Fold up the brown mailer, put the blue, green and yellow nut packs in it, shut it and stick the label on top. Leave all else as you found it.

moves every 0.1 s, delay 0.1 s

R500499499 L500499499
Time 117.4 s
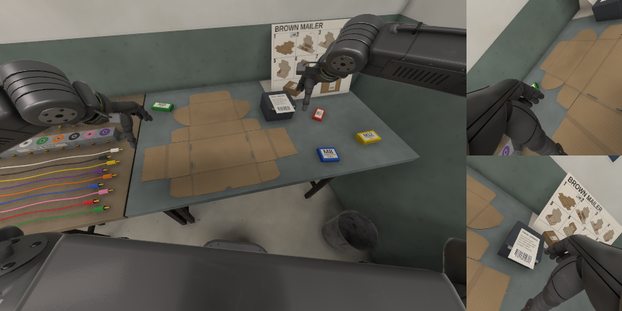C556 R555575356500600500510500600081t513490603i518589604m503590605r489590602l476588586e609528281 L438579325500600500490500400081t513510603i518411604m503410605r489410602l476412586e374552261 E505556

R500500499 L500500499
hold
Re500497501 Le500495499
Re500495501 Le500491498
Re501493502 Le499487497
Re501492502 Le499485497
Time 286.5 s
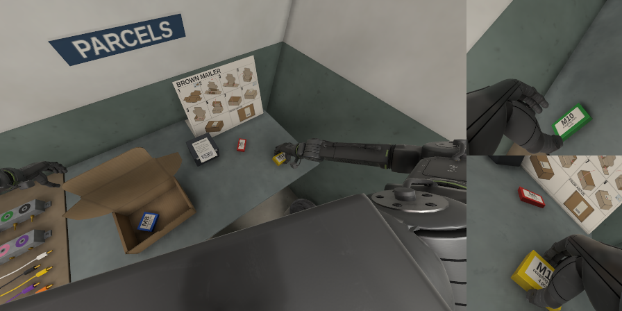C558 R559661346500600500445500584041t513513605i517566605m503566605r490566602l477563591e615571287 L341634310500600500517500401044t513489605i518432605m503432605r490432602l477429592e373562225 E484558

R501463500501497500500
R500449499500495500500
R500443499500494500500
R493445495500492500500
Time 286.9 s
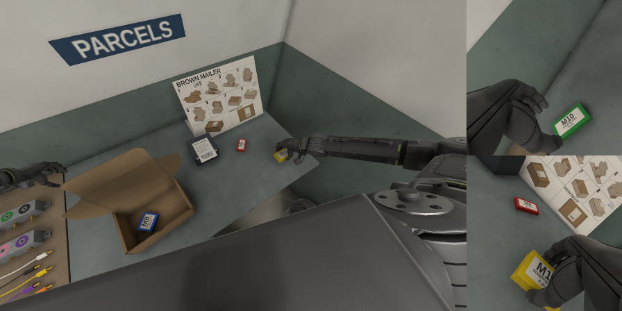C558 R559651346500600500443500582041t513513605i517566605m503566605r489566602l477560591e618565285 L341634310500600500517500401044t513489605i518432605m503432605r490432602l477429592e373561225 E484558

R480452489500487500500
R464465482500483500500
R451480476500479500500
R442491472500478501500
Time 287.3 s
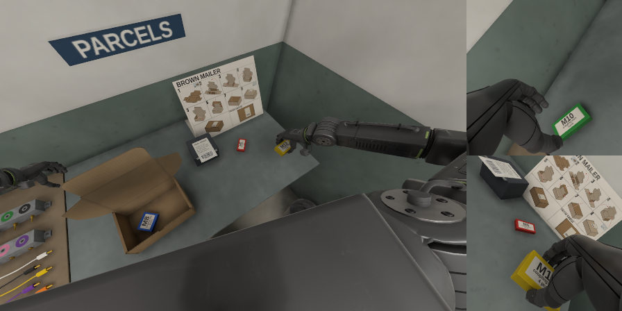C558 R551634343501600500431500572041t513513605i517566605m503566605r489566602l477560591e619559284 L341634310500600500517500401044t513489605i518432605m503432605r490432602l477429592e372562225 E484558

R439497470500477501500
R438498469500477501500
R439499469500477500500e476523530
R439499469500477500500
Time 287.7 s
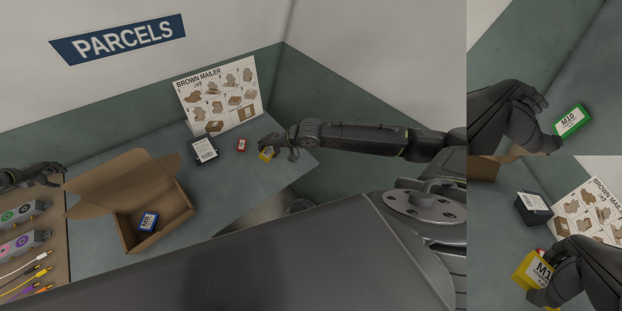C558 R531633333500600500414500551041t513513605i517566605m503566605r489566602l477560591e614566292 L341634310500600500517500401044t513489605i518432605m503432605r490432602l477429592e373562225 E484558

R439498469500477500500
R439498469500477500500
R439498470500477501500t499521495m501493498
R439499470499477501500
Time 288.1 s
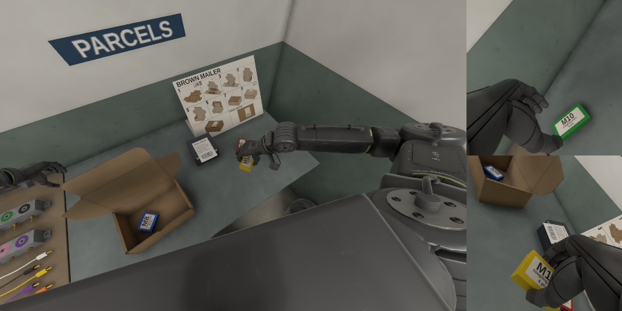C558 R510633323501600500404501526041t513513605i517566605m503566605r489566602l477560591e602575303 L341633310500600500517500401044t513489605i518432605m503432605r490432602l477429592e373561225 E484558

R439499469499478501500
R439498469500478500500
R439498469500478500500
R439498469500477501500e436512524
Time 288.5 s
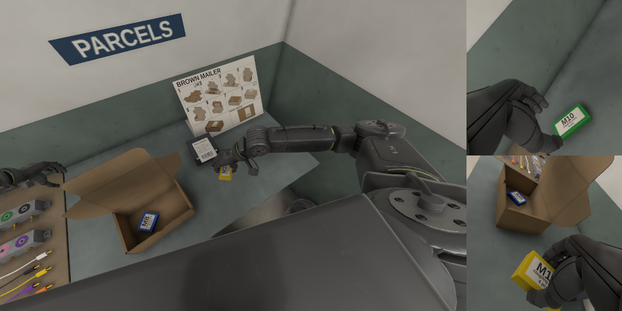C558 R492633315500600500400500504041t513512604i518565605m504566605r489566602l477560591e589581311 L341633310500600500517500401044t513489605i518432605m503432605r490432602l477429592e373561224 E484558

R439498470500477501500e434508521
R440498470500477501500e432506516
R440498470501477501500e430504511
R440498469501477501500e429502506
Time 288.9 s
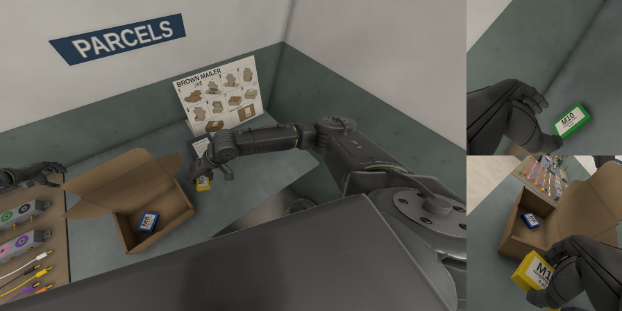C558 R471633305501600499403501477041t512512604i518565605m504566605r489566602l477560591e566585318 L341634310500600500517500401044t513489605i518432605m503432605r490432602l477429592e373561224 E484558

R440498469500478501500
R443503471500479501500
R449512474500481501500t501522496
R462525481500486501500
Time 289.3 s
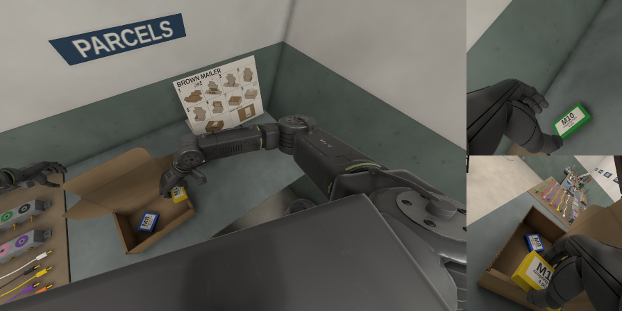C558 R450633295501600500412501452041t512512604i518565605m504566605r489566602l477560591e542585319 L341634310500600500517500401044t513489605i518432605m503432605r490432602l477429592e373561224 E484558

R479539489500492501500
R493549495
R501555499
R503550500
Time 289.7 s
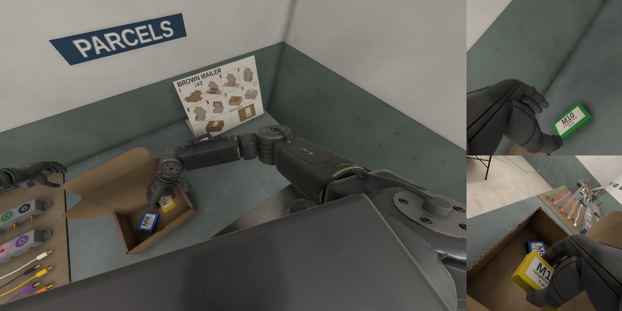C558 R440645290501600500420500441041t513512605i518565605m504566605r489566602l477560591e530590314 L341634310500600500517500401044t513489605i518432605m503432605r490432602l477429592e374561224 E484558

R503539500
R502524499
hold
R502504500
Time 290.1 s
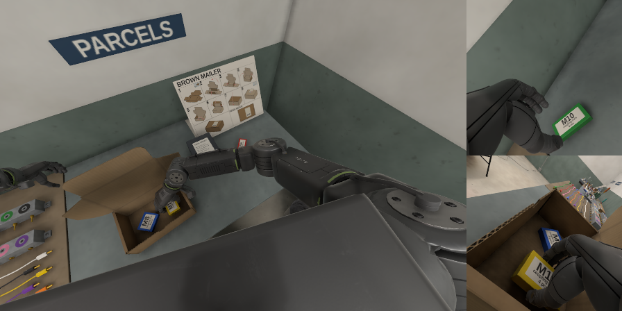C558 R440659290500600499419500441041t513512605i518565605m504566605r489566602l477560591e529597308 L341634310500600500517500401044t513489605i518432605m503432605r490432602l477429592e373561224 E484558

R502500500
hold
hold
hold
hold
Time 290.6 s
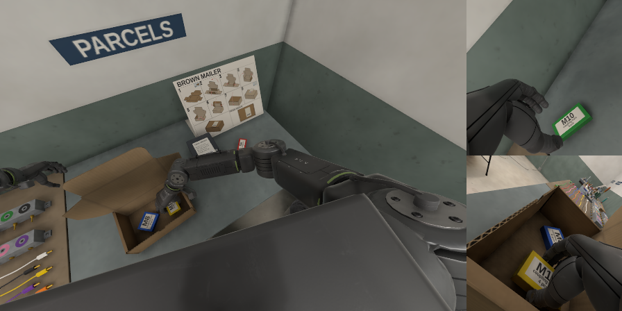C558 R440660290500600500419500441041t513512605i518565605m504566605r489566602l477560591e529597308 L341634310500600500517500401044t513489605i518432605m503432605r490432602l477429592e373561225 E484558

hold
R502499499
Rt502522495m499493498r501498500
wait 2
Rt501511498i500494499m500496499r500499500 L502510506t500505500i500495500m500495500r500495500l500495500
Rt499500500i500499500m501500500r499500500 L502522514t500511500i500489500m500489500r500489500l500493499
Rt500499500i500501500m501501500r500501500l500501500 L503532522t500515500i500485500m500486500r500486500l500490497
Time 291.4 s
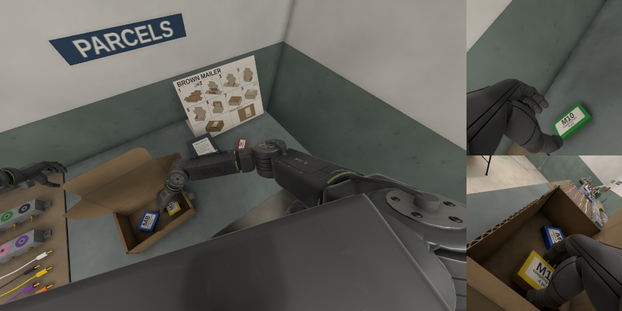C558 R440660290500600500419500441041t513512604i518566605m503566605r490566602l477560591e529597308 L341634310500600500517500401046t513490605i518431606m503431605r490431602l477428592e373562225 E484558

R502496500t500499500i500502500m500502500r500502500l500502500 L502533525t500511500l500492497
R502481500t500499500i500502500m500502500r500503500l500503500e500489509 L502524518
R502462500r500502500l500503500 L502512509
R501448499r500501500
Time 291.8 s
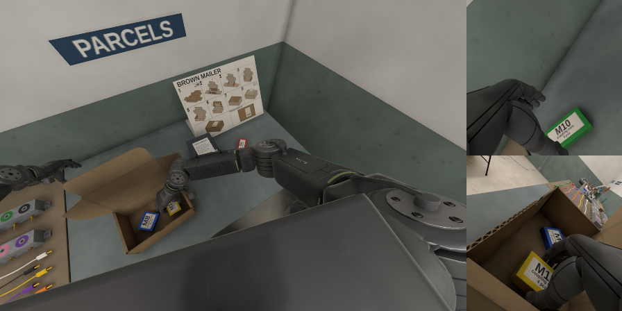C558 R440657290500600500419500441046t513510605i518568605m503568605r490568602l477563591e530595310 L341646318501600500517499401075t513505605i518416606m503417605r490417602l477417589e376570236 E484558

R503444498l500505500
R511449502498504501500l500507500 Ll500499500
R521457507496510501500t500501500
R531471512493515503500
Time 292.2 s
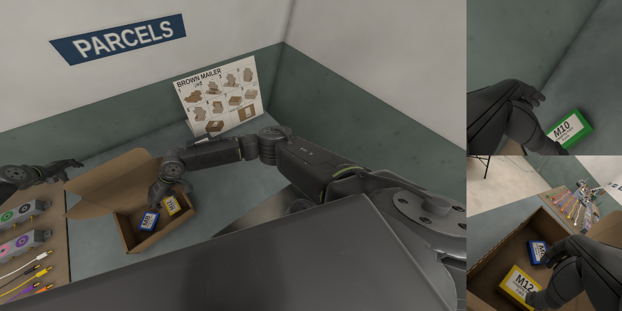C558 R441642291500600500419500442047t513509605i518568605m503568605r490569602l477568592e532589315 L341646318500600500517500401075t513505605i518416606m503417605r490417602l477417588e376571236 E484558

R539484514491519503500
R543493515490521504500
R544497515490521504500
R544498515490521504500e558503494
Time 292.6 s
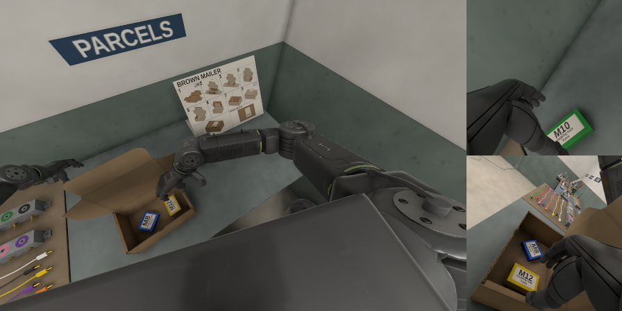C558 R452634294495600492409492460046t513510605i518568605m503568605r490569602l477570591e548589318 L341646318500600500517500401075t513505605i518416606m503417605r490417602l477418589e376571236 E484558

R543498515490521503500
R543498515490521503500
R544498515490522503500
R544498515491522504500
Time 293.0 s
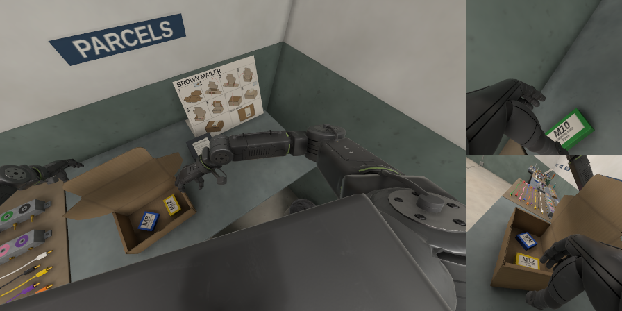C558 R468633300486597481402484488046t513510605i518568605m503568605r490569602l477570591e573590313 L341646318500600500517500401075t513505605i518416606m503417605r490417602l477418589e376571236 E484558

R542498514491520503500
R530498509494514503500
R516499504
hold
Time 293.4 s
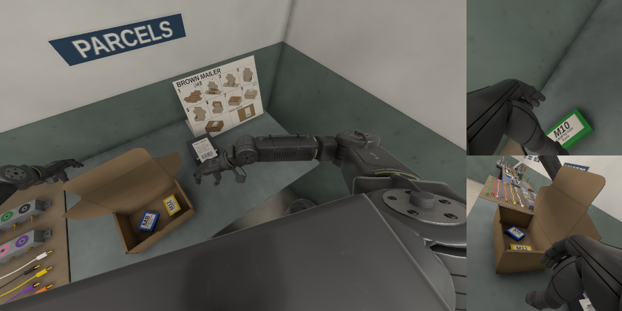C558 R479633304478595477402480510046t513510605i518568605m503568605r490569602l477570591e585589308 L341646318500600500517500401075t513505605i518416606m503417605r490417602l477418589e376571236 E484558

hold
hold
hold
hold
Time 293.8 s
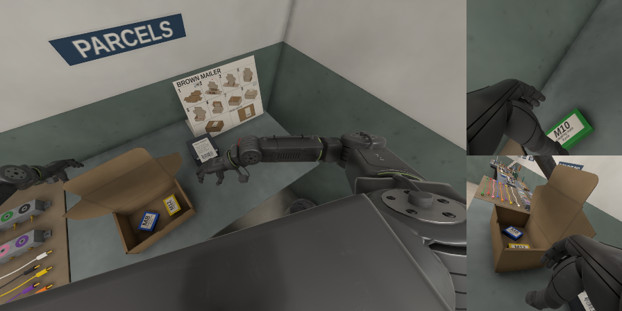C558 R480632305477594476403480512046t513510605i518568605m503568605r490569602l477570591e587589307 L341646318500600500517500401075t513505605i518416606m503417605r490417602l477418589e376571236 E484558

L502498499
L502497499
hold
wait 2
L500511499t500498500i500502500m500503500r500504500l500503501
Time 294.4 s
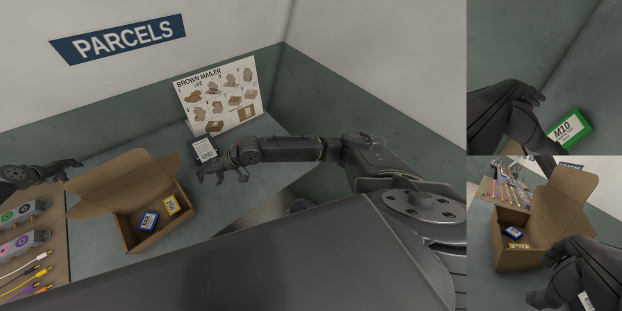C558 R480633305477594476403480512046t513510605i518568605m503568605r490569602l477570591e587589307 L341646318500600500517500401075t513505605i518416606m503417605r490417602l477418589e376571236 E484558

L499522499t500496500i500504500m500505500r500506500l500505502
L499530499t500496500i500504500m500505500r500506500l500505502
R501500499 L500530500t500496500i500504500m500505500r500506500l499505501
L501528500t500496500i500504500m500505500r500506500l499505500
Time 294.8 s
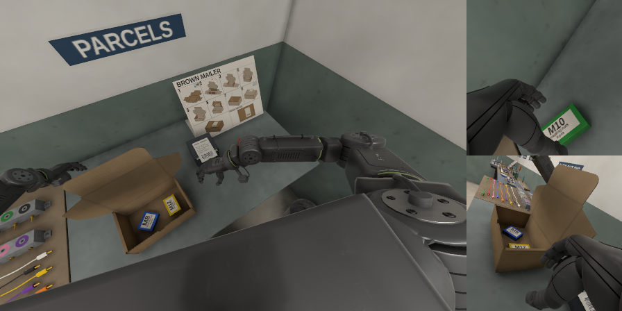C558 R480633305477595476403480512046t513510605i518568605m503568605r490569602l477570591e587589307 L341654318500600500517500401066t513500605i518421606m503423605r490424602l477426592e379576240 E484558

L501525499t500496500i500504500m500505500r500506500
L502518499t500497500i500504500m500505500r500505500
Lt500497500i500504500m500505500r500505500l500503500
Lt500497500i500504500m500505500r500505500l500505500
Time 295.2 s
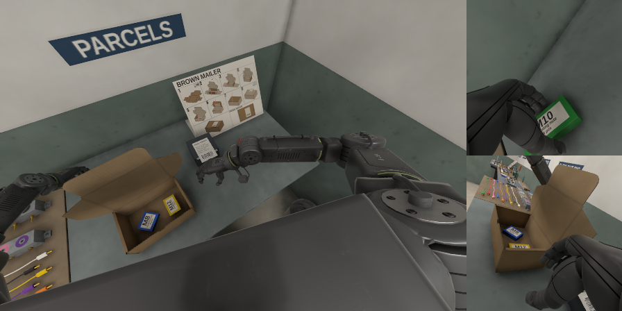C558 R480633304477594476403480512046t513510605i518568605m503568605r490569602l477570591e586589307 L341661318500600500517500401057t513496605i518426606m503428605r490430602l477430592e381581243 E484558

L501499499t500497500i500504500m500505500r500505500l500505500
Lt500496500i500504500m500505500r500505500l500504500
Li500504500m500505500r500505500l500505500
Lt500496500i500504500m500505500r500504500l500505500
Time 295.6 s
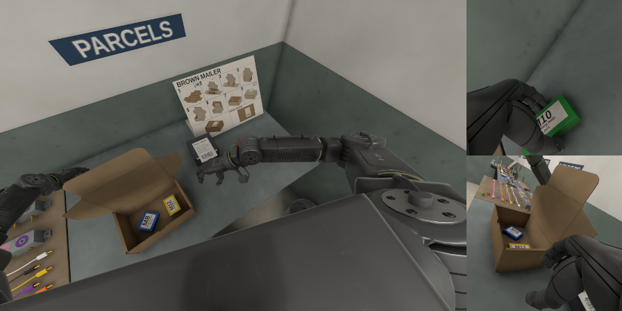C558 R480633304477594476403480512046t513510605i518568605m503568605r490569602l477570591e586589307 L340661318500600500517500401046t513492605i517431606m503435605r490436602l477437592e382582243 E484558

Lt500496500i500505500m500505500r500499500l500505500
Lt500496500i500505500m500505500l500505500
Lt500500499i500505500m501500500l500505500
Li500506500m500499500l500505500
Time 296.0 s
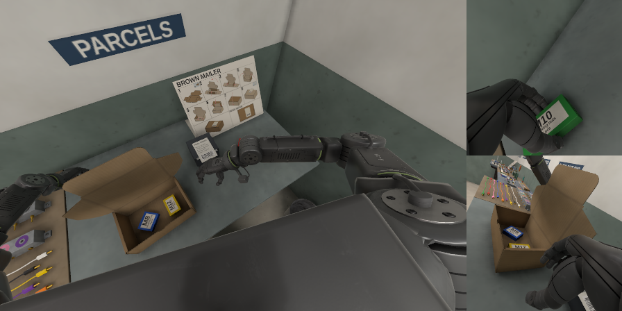C558 R480633304477594476403480512046t513510605i518568605m503568605r490569602l477570591e586589307 L340661318500600500517500401040t513490605i517437606m503438606r490436602l476443592e382582243 E484558

Li500506500l500505500
Lt500494500i500503499m500502499l500498500
Lt501484499i500505499m500505499r500501500
L502495499t501476496i500509497m500506498r500502500
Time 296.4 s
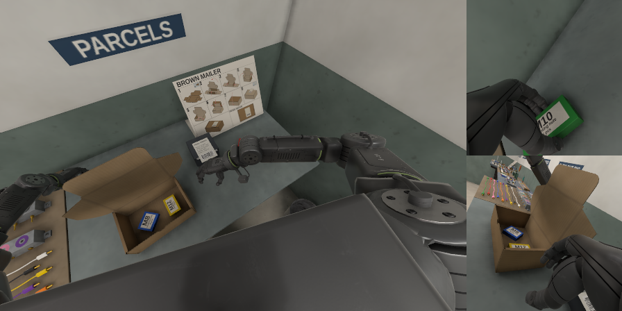C558 R480633304477594476403480512046t513510605i518568605m503568605r490569602l477570591e586589307 L340661318500600500517500401038t513490604i518439605m503439605r490436602l476444592e382582243 E484558

L501489500t501476496i500511498m500506499
L501477500500501500500i500513497m500508498r500502500l501501500
L501461499500502500500r500502500
L502448498500503500500i499514496m501510497e484467480
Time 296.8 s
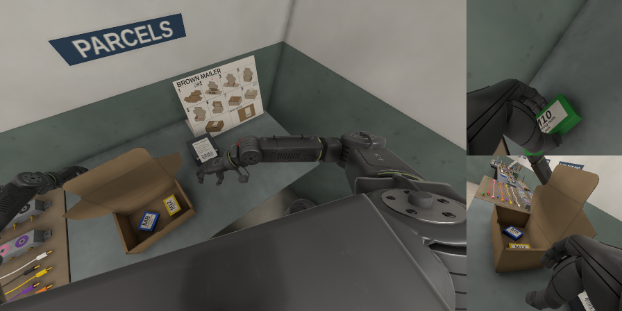C558 R480633304477594476403480512046t513510605i518568605m503568605r490569602l477570591e587589307 L341657318500600500516500401036t513487604i518438606m503438606r490437602l477443592e381580242 E484558

L502441498500504500500r500502500e485465481
L506443491500505500500
L514451479500508500500
L522464464500510500500
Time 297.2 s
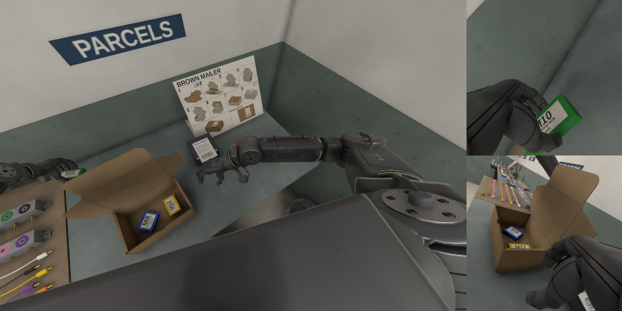C558 R480633304477594476403480512046t513510605i518568605m503568605r490569602l477570591e587589307 L342638316500600500510500401036t513488605i517439605m504439606r490438602l477444592e374566231 E484558

L530479451500512500500
L534490443500513499500
L536496439500513499500
L537497439500513499500
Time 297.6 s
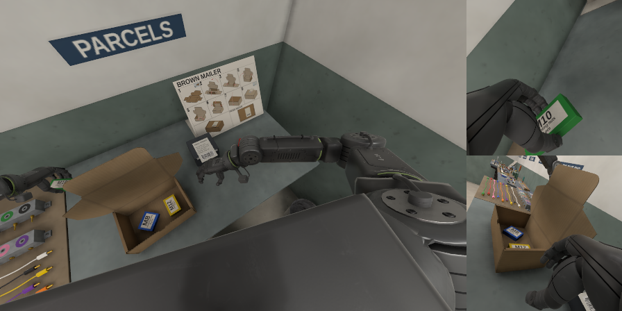C558 R480633304477594476403480512046t513510605i518568605m503568605r490569602l477570591e587589307 L350633302499600500498500400036t513488605i517439605m504439606r490438602l477444592e373558218 E484558

L537498439500513499500
L537498439499514499500
L536499439499514499500e513473462
L536498439499514500500e515477464
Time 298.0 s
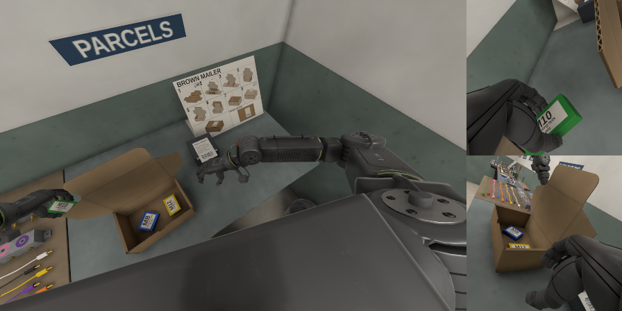C558 R480633305477594476403480512046t513510605i518568605m503568605r490569602l477570591e587589307 L362633281500600500483500401036t513488605i517439605m504439605r490438602l477444592e375546204 E484558

L537498439500513500500
L538498440500514499500
L541499442500514499500
L547499454500516499500
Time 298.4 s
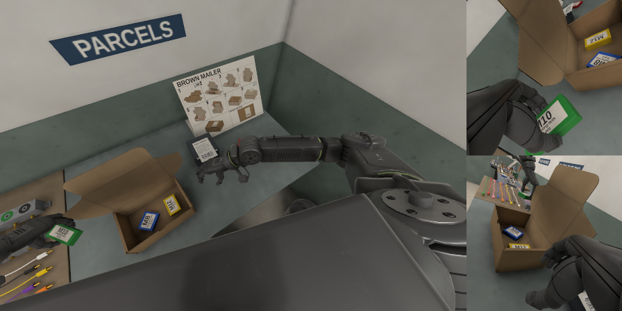C558 R480633305477594476403480512046t513510605i518568605m503568605r490569602l477570591e587589308 L374632262500600500468500405036t513488605i517439605m504439605r490438602l477444592e381538191 E484558

L555499473500517500500t502477495i500512497m500508497r500502500
L560499497499518500500
L560499519499516500500
L557499534499515499500
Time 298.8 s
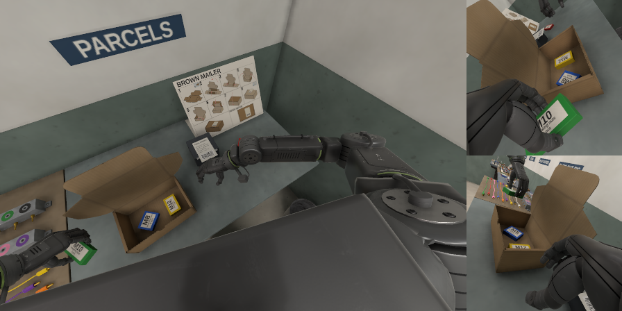C558 R480633305477595476403480512046t513510605i518568605m503568605r490569602l477570591e586589308 L391632254499600500450500413036t514488605i518439605m504439605r490439602l477444592e385534185 E484558

L556499541500514499500
L557499542500514499500
L558499542501514499500
R502499498 L557498543501513499500
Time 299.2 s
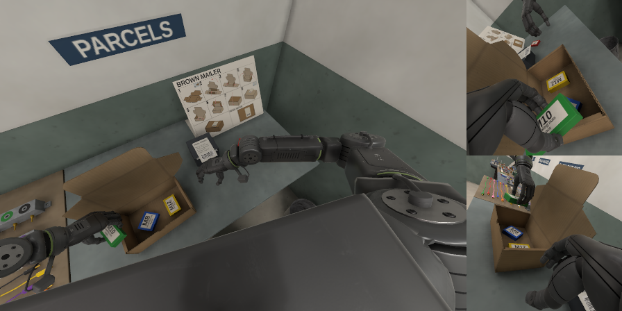C558 R480633305477595476403480512046t513510605i518568605m503568605r490569602l477570591e586589307 L410633266500600499436499423036t514488605i518439605m504439605r490439602l477444592e378536198 E484558

L555498544501512500500
L554499544501512500500
L554499544501512500500
L547509537501511500500
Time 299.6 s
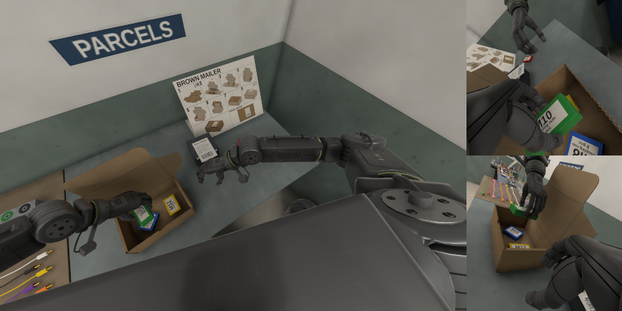C558 R480633305477595476403480512046t513510605i518568605m503568605r490569602l477570591e586589308 L428633281500600499425500434036t514488605i518439605m504439605r490439602l477444592e373554210 E484558

L535524527501508500500t500477495m500508498r500503499
L521540515
L511550506501502500500
L504548500
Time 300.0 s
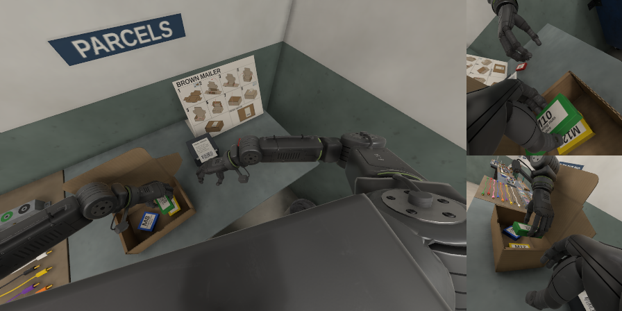C558 R480633304477594476403480512046t513510605i518568605m503568605r490569602l477570591e586589307 L439642290500600499420500441036t514488605i518439605m503439605r490439602l477444592e376574221 E484558

L501538498
L500524498
hold
hold
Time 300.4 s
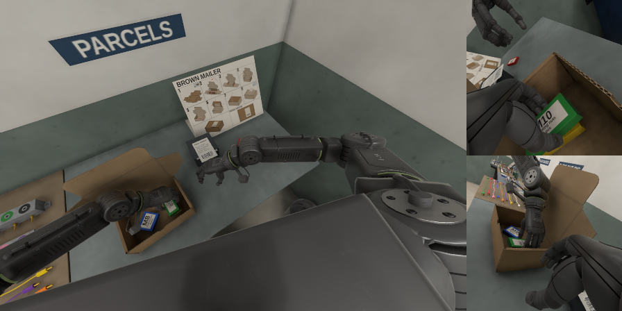C558 R480633304477594476403480512046t513510605i518568605m503568605r490569602l477570591e586589307 L440654290501600500419500441036t514488605i518439605m503439605r490439602l477444592e379582224 E484558

L500500499t499477495i499512498r500501500
hold
hold
hold
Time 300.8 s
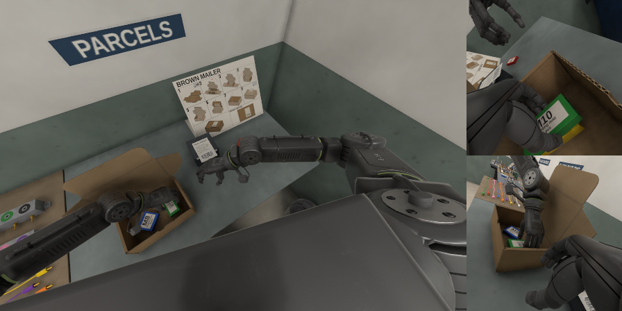C558 R480633305477594476403480512046t513510605i518568605m503568605r490569602l477570591e586589307 L440655290500600500419500441036t513488605i517439606m503439606r490439602l477444592e379582224 E484558

hold
L500500499
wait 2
R515499512 Lt499483497i500510498m500506498
R529499525 Lt500494499i500503499m500502499r500501500
R540500535 Lt500501500i500499500m500499500r500499500
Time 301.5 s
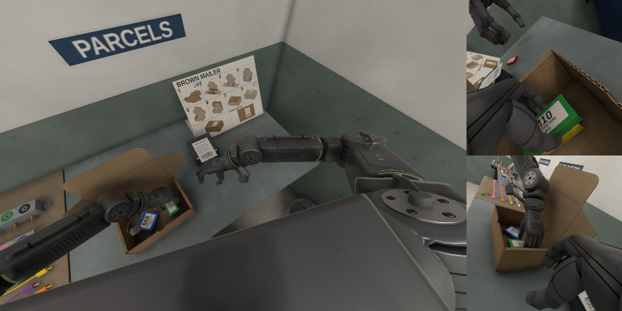C558 R481633305477594476403480512046t513510605i518568605m504568605r490569602l477570591e587588307 L440655290500600500419500441036t513488605i517439606m503439606r490439602l477444592e379582224 E484558

R544500538 L501497500t500501500m500499500r500498500l500498500
R544500538 L501481500t500501500i500498500m500498500r500498500l500497500
R544499538 L501462500t500501500i500497500m500497500r500497500l500496500
R543499537 L500446499t500504500i500493500m500493500r500494500l500493500
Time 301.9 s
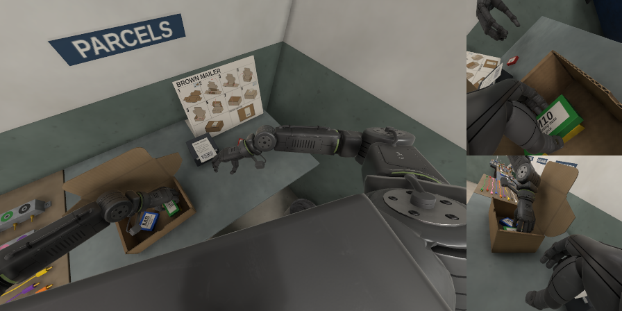C558 R495633317477594476403479512046t513510605i518568605m504568605r490569602l477570591e596581305 L439654290500600500419500441041t513491605i517437606m503437606r490437602l477443592e379582223 E484558

R541499535 L501444498t500509500i500489500m500489500r500489500l500483500
R529499525 L501459498t500512500i500486500m500485500r500485500l500482499
R516499513 L501478499i500488500m500488500r500487500l500486497
Ll500492497
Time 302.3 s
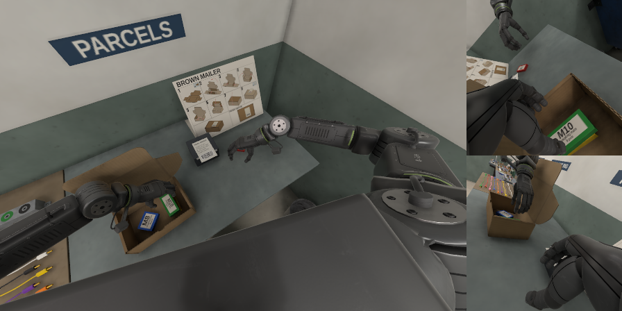C558 R508632329477594476403479512046t513510605i518568605m504568605r490569602l477570591e602578301 L439637290500600500419500441060t513498605i517425606m503426606r490426602l477426592e375573222 E484558

hold
hold
hold
Lt500499500
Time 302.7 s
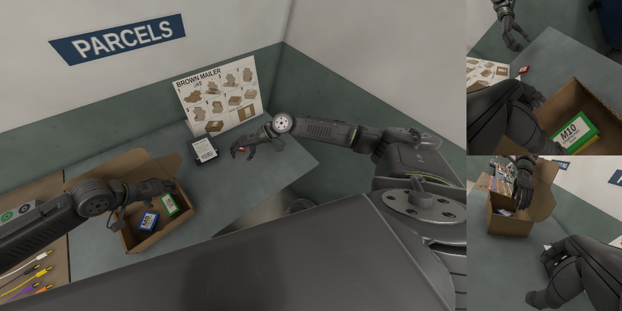C558 R509632330477594476403479512046t513510605i518568605m504568605r490569602l477570591e602578301 L440635290500600500419500441072t513504605i517418606m503419606r490418602l477418589e375573222 E484558

hold
R500500499
R499500499
hold
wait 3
